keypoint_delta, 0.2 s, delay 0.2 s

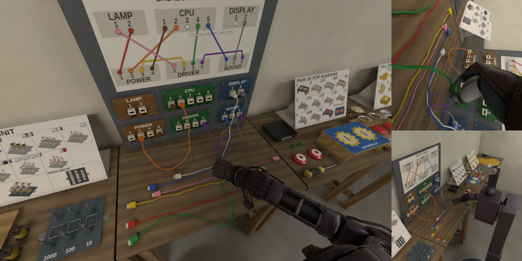R 96 527 347, 14 69 71, -98 -1 21, 6, tips 12 27 104, 13 53 105, 5 37 53, -8 35 48, -18 34 43. Base. Head -18 43. Camera 1525, 0 68 73, 100 0 0

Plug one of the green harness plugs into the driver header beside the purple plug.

R426482497447499509457499495t503525489i505475489m500500500r500500500l500500500 B500500500
